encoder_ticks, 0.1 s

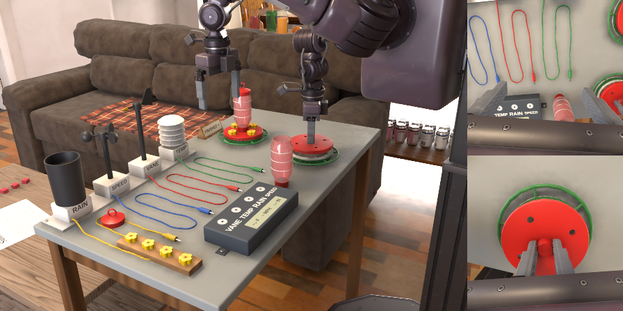R joints 88 25 -110 113 -72 -9 144, 364 -64 64, 0 -1 -100, 54 -84 0, 23. L joints 124 40 -122 107 -74 21 152, 472 199 233, 0 0 -100, 0 -100 0, 110. Torso joints 714. Base. Camera -325 987 577, 63 -66 -41, -73 -68 -4
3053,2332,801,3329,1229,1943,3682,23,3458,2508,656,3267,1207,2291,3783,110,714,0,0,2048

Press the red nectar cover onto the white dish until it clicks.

3048,2329,799,3326,1233,1938,3682,0,3458,2508,656,3267,1207,2291,3783,110,714,0,0,2048
